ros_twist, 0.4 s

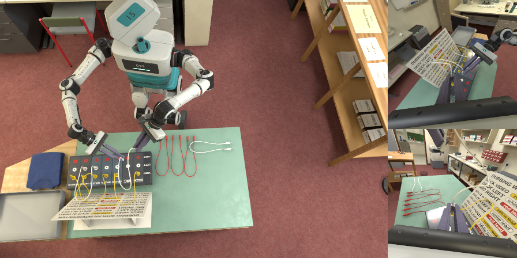R 669 4 210, 27 84 -48, 95 -31 0, 11. L 643 113 363, 49 -47 -73, -69 -72 0, 11. Base. Camera 962 401 1507, -37 -3 -93, -15 99 2

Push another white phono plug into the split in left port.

right_twist: {linear: {x: 0.101, y: -0.077, z: -0.008}, angular: {x: -0.01, y: 0.01, z: -0.38}}
right_gripper: {position: 0.000}
left_twist: {linear: {x: 0.081, y: -0.019, z: -0.216}, angular: {x: -0.08, y: -0.10, z: 0.20}}
left_gripper: {position: 0.000}
cmd_vel: {linear: {x: 0.000, y: 0.000}, angular: {z: 0.000}}
